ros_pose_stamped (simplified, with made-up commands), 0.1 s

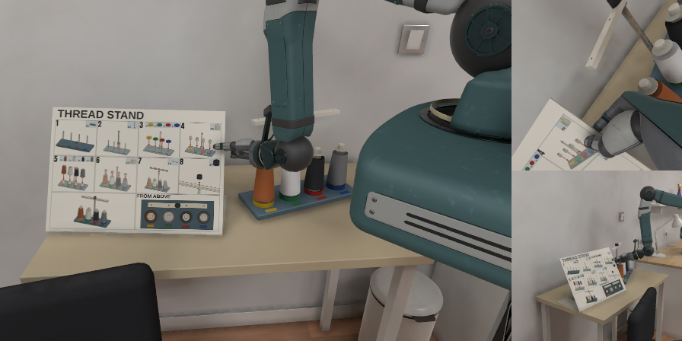R 585 -103 967, 94 34 -7, 25 -81 -53, 0, tips 15 39 124, 17 52 126, 7 44 63. Base. Camera 22 497 1309, 54 -72 -44, -79 -61 3
pose: {position: {x: 0.5850, y: -0.1028, z: 0.9667}, orientation: {x: -0.726, y: 0.078, z: -0.615, w: 0.297}}
gripper: {position: 0.0000}
thumb: {thumb_x: 0.0154, thumb_y: 0.0387, thumb_z: 0.1240}
index: {index_x: 0.0170, index_y: 0.0523, index_z: 0.1256}
middle: {middle_x: 0.0066, middle_y: 0.0444, middle_z: 0.0627}
base: {forward: 0.0000, left: 0.0000, turn_left: 0.000}

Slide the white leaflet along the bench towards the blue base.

pose: {position: {x: 0.5849, y: -0.1035, z: 0.9665}, orientation: {x: -0.726, y: 0.079, z: -0.615, w: 0.297}}
thumb: {thumb_x: 0.0155, thumb_y: 0.0366, thumb_z: 0.1241}
index: {index_x: 0.0168, index_y: 0.0547, index_z: 0.1258}
middle: {middle_x: 0.0066, middle_y: 0.0444, middle_z: 0.0626}
